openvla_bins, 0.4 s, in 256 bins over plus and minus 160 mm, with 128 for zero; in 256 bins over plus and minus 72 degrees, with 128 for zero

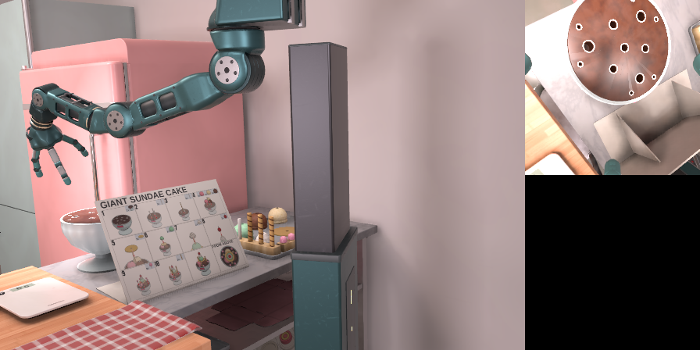R -599 -20 1632, 26 79 55, 96 -17 -21, 148, tips 0 -84 153, 73 42 153, -73 42 153. Base. Camera 563, -4 -99 -16

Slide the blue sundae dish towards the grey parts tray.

131 150 140 128 129 128 255 128 128 128 128 128 128 128 128 128 128 128 128
